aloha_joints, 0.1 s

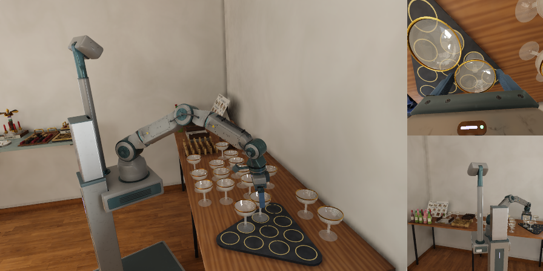R joints 47 57 -24 60 25 64 -39, 425 -575 111, 7 -3 -100, 53 84 1, 99. Torso joints 509. Base. Camera -259 -1317 729, 48 82 -31, 85 -52 -6
[0.822, 0.990, -0.416, 1.051, 0.439, 1.112, -0.675, 0.90, 0.509, 0.000, 0.000, 0.000]

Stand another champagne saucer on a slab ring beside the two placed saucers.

[0.822, 0.984, -0.417, 1.047, 0.437, 1.121, -0.672, 0.90, 0.509, 0.000, 0.000, 0.000]
